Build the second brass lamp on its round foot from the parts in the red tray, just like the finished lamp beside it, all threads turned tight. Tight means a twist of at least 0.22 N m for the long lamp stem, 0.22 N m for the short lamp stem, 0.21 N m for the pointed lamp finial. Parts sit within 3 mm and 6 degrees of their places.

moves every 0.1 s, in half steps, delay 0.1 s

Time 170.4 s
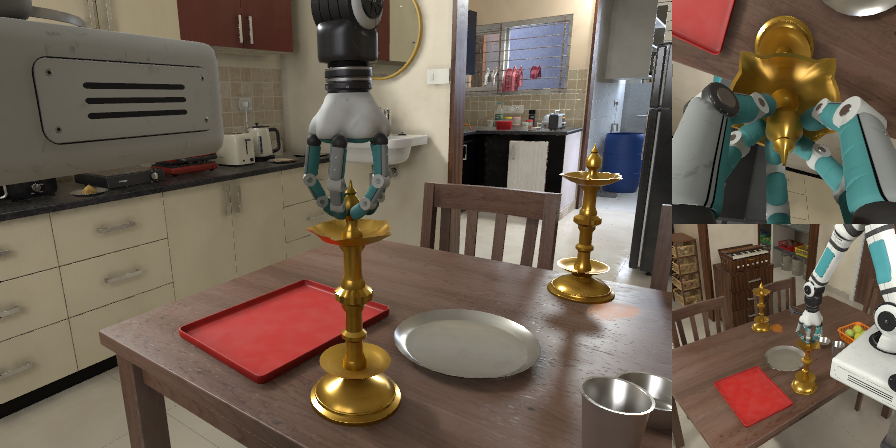C514 R502528407500600500535500406029t500475646i522506643m500521644r482510644l482488645e469378365

R500484497t500489500i512486503m519510502r496518502l484500501
R500474497t500489500i512489502m514508502r496514502l485501501
R500458497t500489500i512492501m510506501r495511501l487500501
R504440502502498499500t500489500i511494500m508507501r495510500l489499501
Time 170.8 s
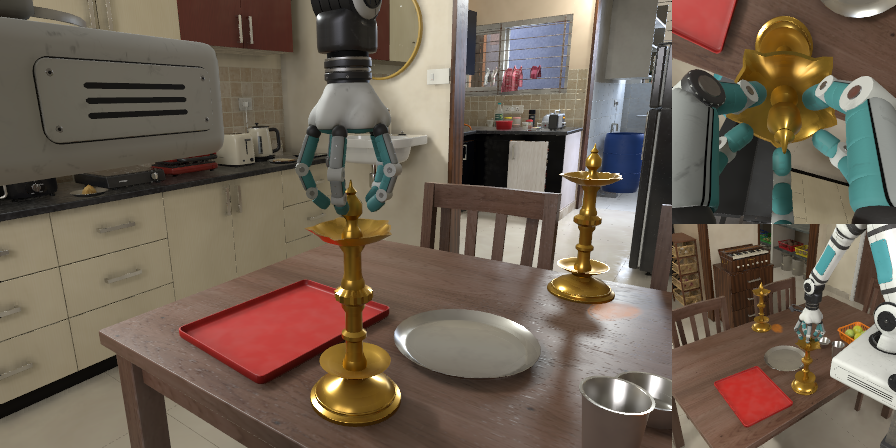C514 R502524408500600500536500407059t500462646i535491646m520532646r477529646l466486646e467377363

R515428514503498497500t500494500r496507500
R529434533512494490500i504498500
R544452554529490478500l498500500
R548468562539490469500
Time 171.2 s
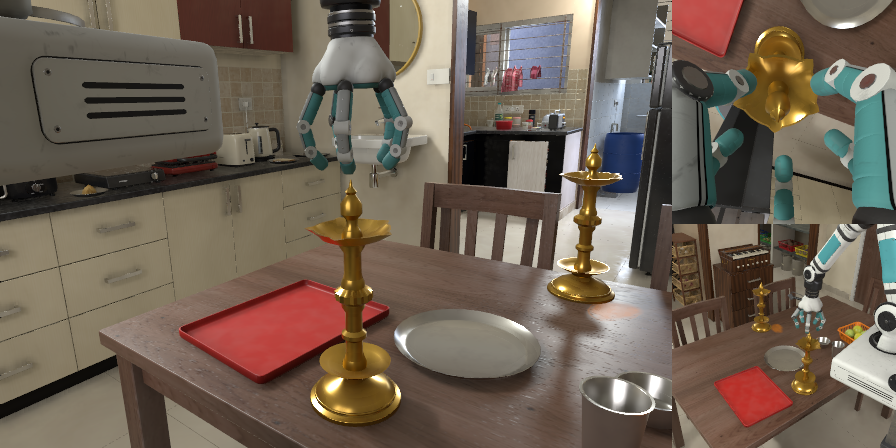C514 R506510412504600505538503408079t500452646i545485646m528538646r472538646l456485647e461372355

R547478557544490462500
R542484551547492459500
R540484550546492458500
R541484547544492459500
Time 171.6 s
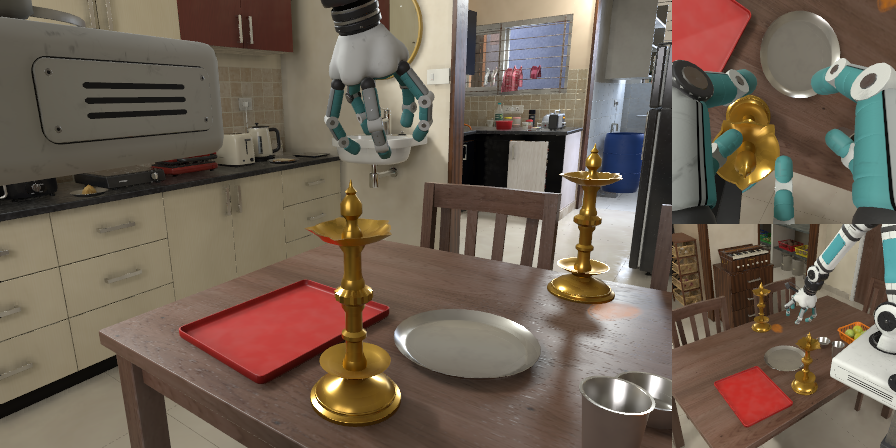C514 R517505426528589536548519414079t500452646i545485646m528538646r472539646l455485647e459371351

R541486547540494463500
R536488545529494469500
R535486544520494477500
R529488533513496484500
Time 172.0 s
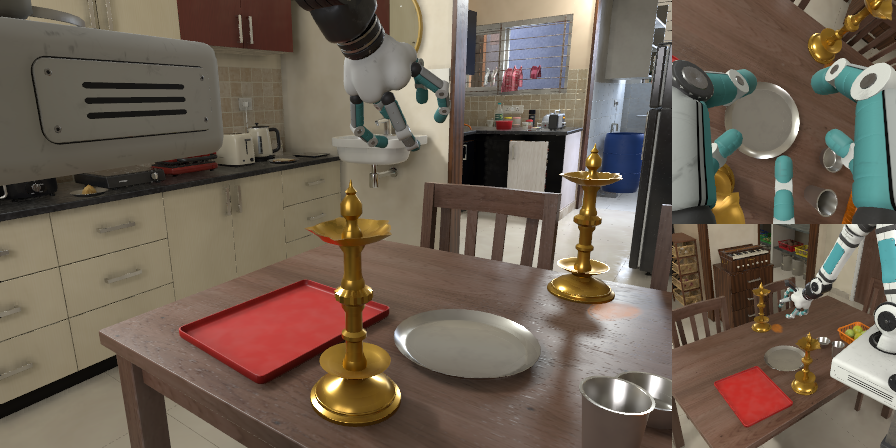C514 R526501437546566559558527424079t500452646i545485646m528539646r472539646l455485647e463374357

R520492520
R509494511502500496500
R501498502502500499500
hold
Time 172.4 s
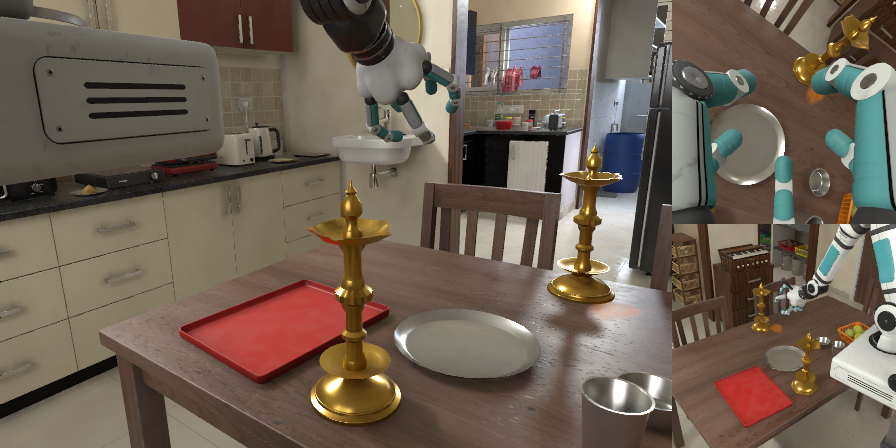C514 R531499443550559563562527426079t500452646i545485646m528539646r472539646l455485647e466376361

hold
R503498497
hold
R500498497
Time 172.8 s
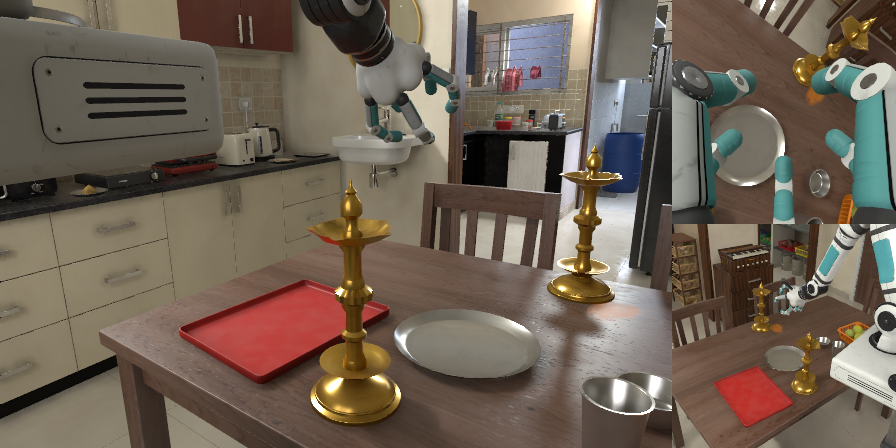C514 R531499444550559564562527426079t500452646i545485646m528539646r472539646l455485647e466376361

hold
hold
hold
hold
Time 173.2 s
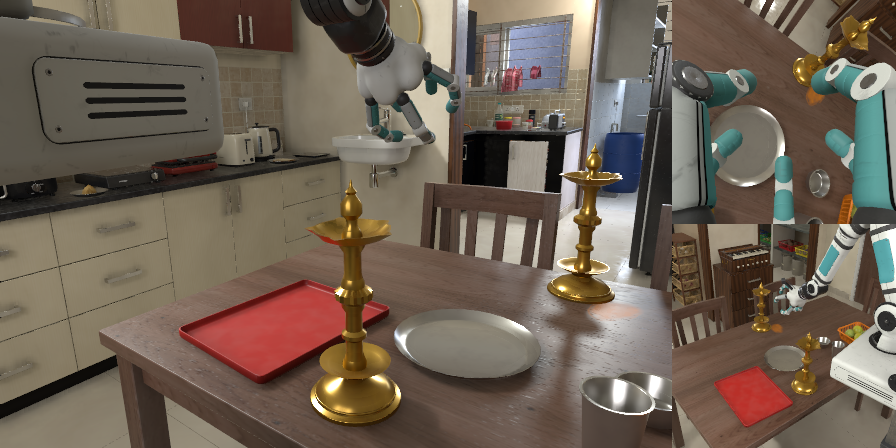C514 R531499444550559564562527426079t500452646i545485646m528539646r472539646l455485647e466376361

hold
hold
hold
hold
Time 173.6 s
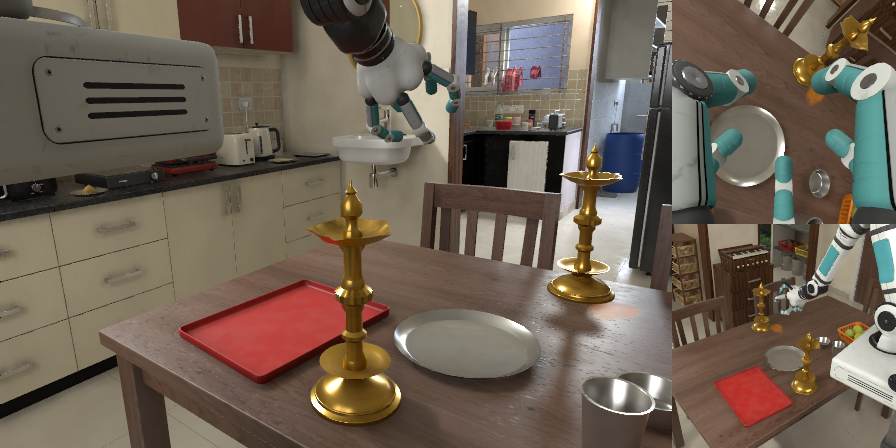C514 R531499444550559564562527426079t500452646i545485646m528539646r472539646l455485647e466376361

done
